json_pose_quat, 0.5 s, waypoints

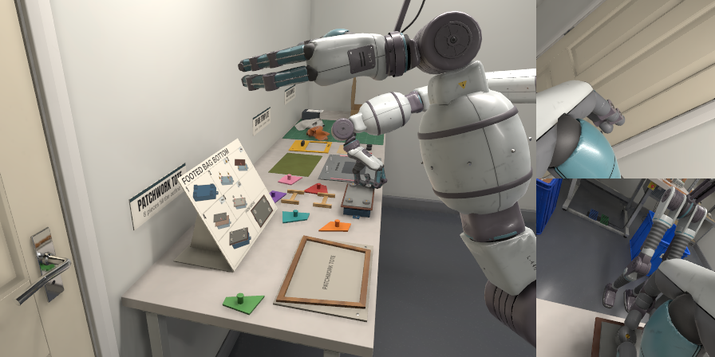R 686 -433 47, 0 -1 -100, -94 35 0, 8, tips 24 37 133, 26 76 135, 9 54 91. L 839 367 587, 89 -45 -9, -43 -88 19, 119, tips 21 14 152, 30 -130 154, 6 -130 154. Base. Camera 672 1017 636, 26 -89 -36, -96 -28 -1
{"right": {"position": [0.686, -0.433, 0.047], "rotation": [0.002, 0.572, -0.820, 0.003], "gripper": 0.008, "thumb": [0.024, 0.037, 0.133], "index": [0.026, 0.076, 0.135], "middle": [0.009, 0.054, 0.091]}, "left": {"position": [0.839, 0.367, 0.587], "rotation": [0.221, 0.731, -0.101, 0.638], "gripper": 0.119, "thumb": [0.021, 0.014, 0.152], "index": [0.030, -0.130, 0.154], "middle": [0.006, -0.130, 0.154]}, "base": [0.000, 0.000, 0.000]}

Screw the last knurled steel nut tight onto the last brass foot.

{"right": {"position": [0.690, -0.437, 0.046], "rotation": [0.000, 0.042, -0.999, 0.003], "gripper": 0.000, "thumb": [0.025, 0.043, 0.130], "index": [0.028, 0.069, 0.133], "middle": [0.009, 0.054, 0.083]}, "left": {"position": [0.839, 0.366, 0.588], "thumb": [0.021, 0.013, 0.152]}}
